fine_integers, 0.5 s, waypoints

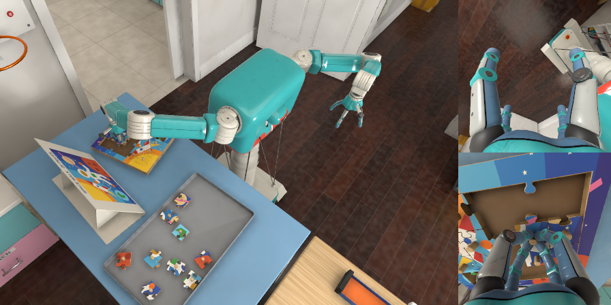R -399 -480 38, -1 0 -100, -78 62 1, 7, tips 0 -12 122, 9 0 122, 0 9 122, -11 0 122. L 368 205 211, 0 0 -100, 0 -100 0, 126, tips 0 73 123, 73 0 123, 0 -73 123, -73 0 123. Base. Camera 557 -904 1277, -34 46 -82, 76 65 5
-39856,-47977,3775,13598,-28217,-91,740,0,-1181,12240,876,0,12221,0,899,12234,-1145,0,12247,36802,20480,21126,-31414,-2,28,12610,0,7273,12312,7279,0,12309,0,-7278,12309,-7279,0,12309,0,0,0

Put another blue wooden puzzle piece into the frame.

-39826,-48061,4017,13603,-28219,-92,1879,0,-1962,12266,1652,0,12261,0,1647,12254,-1874,0,12274,36773,20462,21149,-31413,-1,19,12610,0,7273,12311,7279,0,12309,0,-7278,12309,-7280,0,12308,-18,0,0
